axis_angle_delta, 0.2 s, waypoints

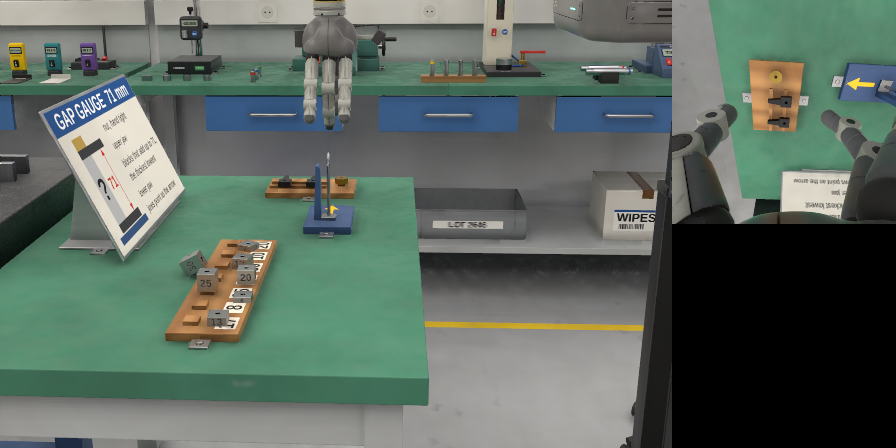R 526 -275 1011, -1 0 -100, 1 100 0, 100, tips 0 -68 176, 30 125 157, 0 55 178, -30 125 157. Base. Camera 441 1365 1298, 5 -95 -30, -100 -5 -1

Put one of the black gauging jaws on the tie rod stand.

position: 1.9 0.8 -0.8; rotation: -0.41 -0.75 -0.51 0.7; gripper: 8.1; thumb: 0.0 0.9 -0.1; index: 0.0 0.0 0.0; middle: 0.0 -1.2 0.0; ring: 0.0 0.0 0.0
base: 0.0 0.0 0.0
